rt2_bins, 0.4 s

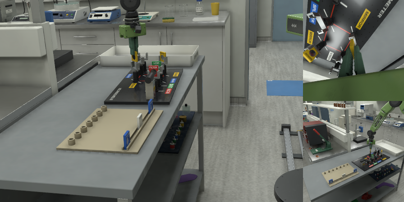R 864 -253 134, 0 -1 -100, 95 30 0, 7. Base. Camera 1320 1566 546, -26 -91 -32, -95 29 -6

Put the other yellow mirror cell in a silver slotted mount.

0 128 128 119 128 128 128 255 128 128 128
